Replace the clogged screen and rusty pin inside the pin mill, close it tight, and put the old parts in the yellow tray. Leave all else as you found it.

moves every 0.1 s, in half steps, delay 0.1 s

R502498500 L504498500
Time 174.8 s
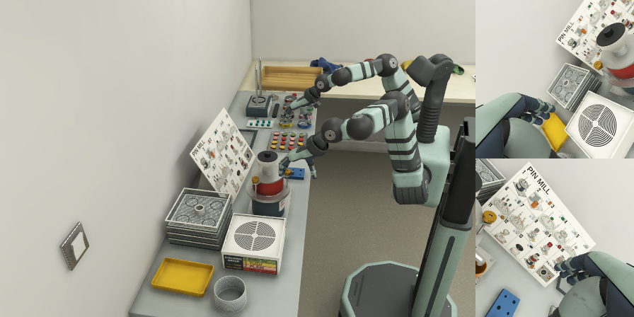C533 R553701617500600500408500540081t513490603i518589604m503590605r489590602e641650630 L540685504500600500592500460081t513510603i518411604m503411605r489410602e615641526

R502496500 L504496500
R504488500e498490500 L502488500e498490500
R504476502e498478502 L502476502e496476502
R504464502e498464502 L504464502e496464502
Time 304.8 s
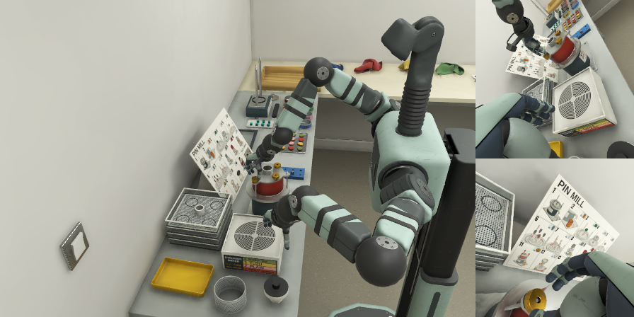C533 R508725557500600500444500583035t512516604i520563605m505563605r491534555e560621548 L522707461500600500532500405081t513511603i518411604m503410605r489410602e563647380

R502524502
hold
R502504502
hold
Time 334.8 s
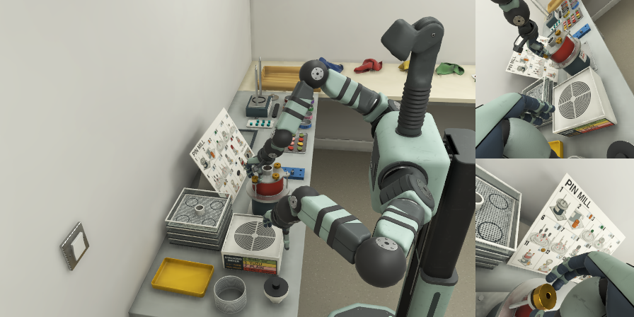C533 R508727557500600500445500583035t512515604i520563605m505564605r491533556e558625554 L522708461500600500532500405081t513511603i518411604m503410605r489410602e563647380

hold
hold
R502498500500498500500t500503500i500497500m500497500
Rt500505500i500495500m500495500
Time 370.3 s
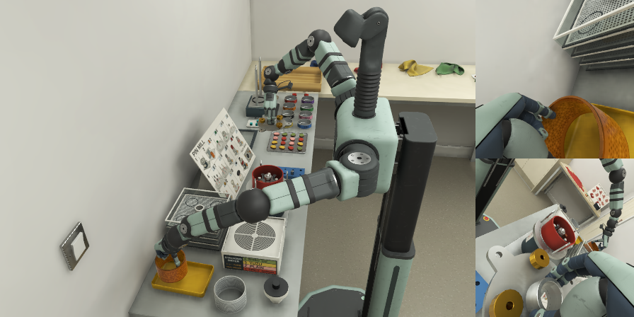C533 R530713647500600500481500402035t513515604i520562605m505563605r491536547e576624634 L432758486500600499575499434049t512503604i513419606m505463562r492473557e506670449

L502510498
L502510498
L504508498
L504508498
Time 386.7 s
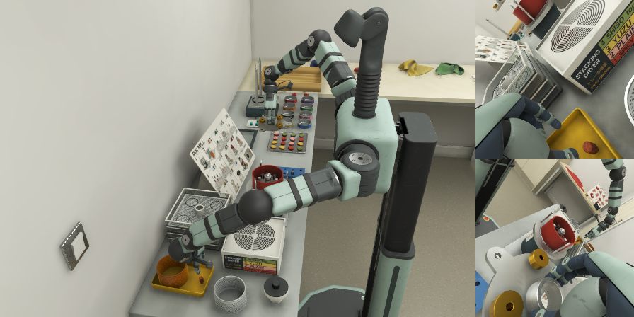C533 R530713646500600500481500402035t512515604i521562606m505563605r491536547e576624634 L458756479500600500480500402018t512482604i513439605m506464561r492466555e507663444

L502438498
L504452496
L502470496
L502486498
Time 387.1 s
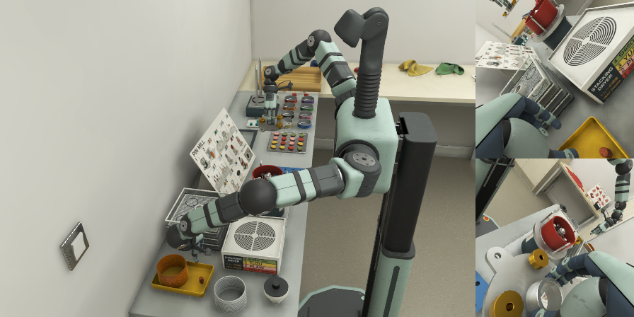C533 R530713646500600500481500402035t512515604i521562606m505563605r491536547e576624634 L458744479500600500480500402018t512482604i513439605m506463562r492466556e509655441

hold
hold
hold
B499496500
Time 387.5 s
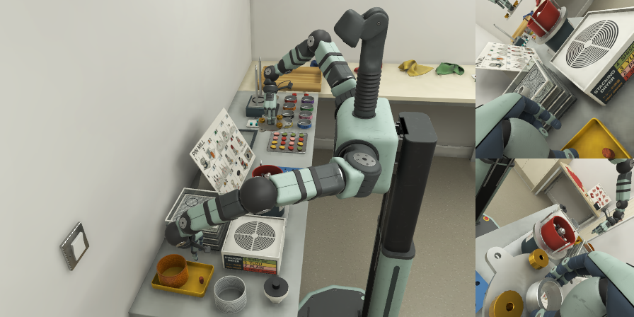C533 R530713646500600500481500402035t512515604i521562606m505563605r491536547e576624634 L458743479500600500480500402018t512482604i513439605m506463562r492466556e509655441

Rt504531490 B496487500
B491475500
B487464500
B484454499
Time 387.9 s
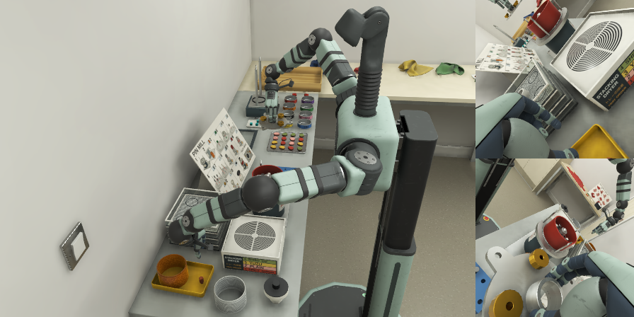C533 R534712653500600501481501402035t513515604i521562606m505563605r491536547e581624642 L462744486500600501480501402018t512482604i513439605m506463562r492466556e514655449

B482447499
B481442499
B480440500
B480440500
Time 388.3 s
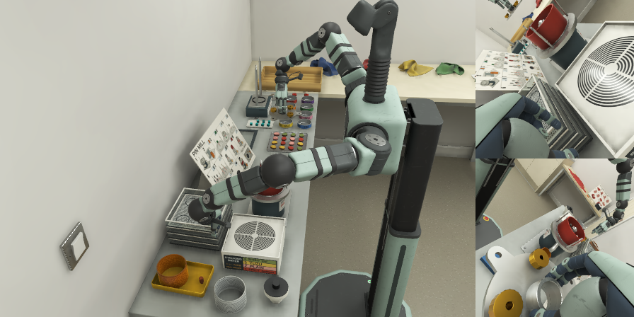C533 R547713677500600500481500402035t513515604i521562606m505563605r491536547e594624663 L475743509500600500480500402018t512482604i513439605m506463562r492466556e526655471

B481444500
B483449499
B485457499
B488466499
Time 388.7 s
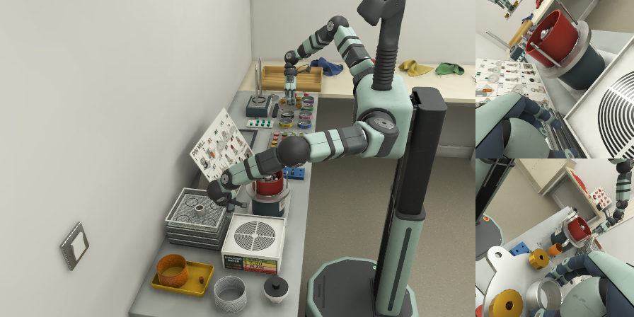C533 R560713697500600500481500402035t513515604i521562606m505563605r491536547e605624683 L487743530500600500480500402018t512482604i513439605m506463562r492466556e537655492

B492478500
B497490500
hold
hold
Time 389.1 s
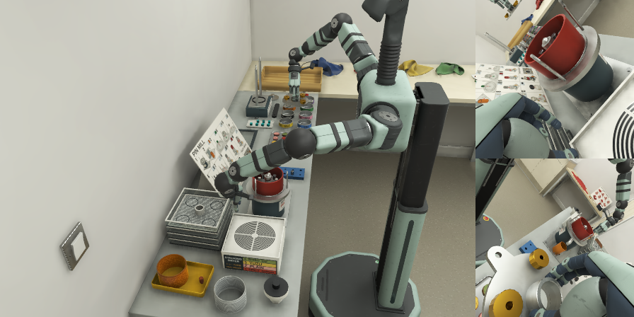C533 R562713702500600500480500402035t513515604i521562606m505563605r491536547e608624688 L490743535500600500480500402018t512482604i513439605m506463562r492466556e540655497

hold
hold
hold
hold
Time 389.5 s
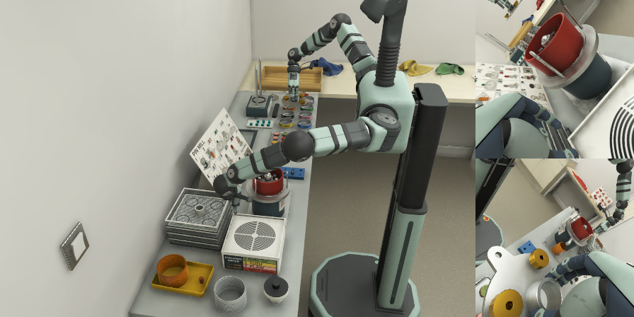C533 R562713702500600500481500402035t513515604i521562606m505563605r491536547e609624689 L490743535500600500480500402018t512482604i513439605m506463562r492466556e540655497

hold
hold
L501494512496500500500
L501486532490500503500
